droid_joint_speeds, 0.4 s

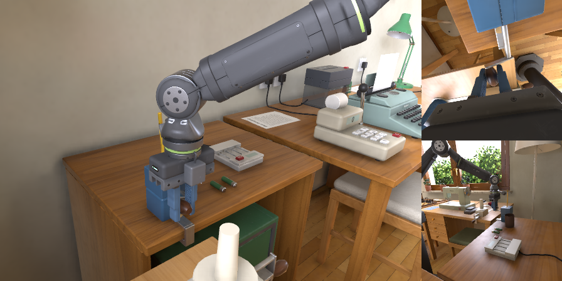R joints -36 58 61 0 61 36, 564 398 822, 0 0 -100, 1 -100 0, 24. Camera 163 694 1169, 69 -62 -38, -65 -76 4

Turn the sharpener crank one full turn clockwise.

[0.10, -0.17, 0.17, 0.00, 0.00, -0.10, 0.80]
